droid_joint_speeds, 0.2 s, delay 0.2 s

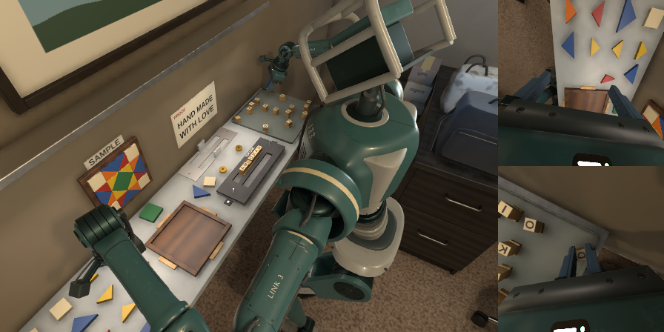R joints 99 73 -117 77 -76 52 -40, 515 -506 33, 34 11 -93, 61 -79 13, 17. L joints 92 95 -80 109 -86 101 -84, 335 484 164, 1 0 -100, 99 -16 1, 110. Torso joints 334. Base. Camera -19 585 802, 35 -59 -73, -87 -50 -1

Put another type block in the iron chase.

[0.22, 0.07, 0.10, 0.18, -0.13, 0.32, 0.13, 0.92, 0.00, 0.00, 0.00, 0.00, 0.00, 0.00, 0.00, 0.00, 0.000, 0.000, 0.000, 0.00]
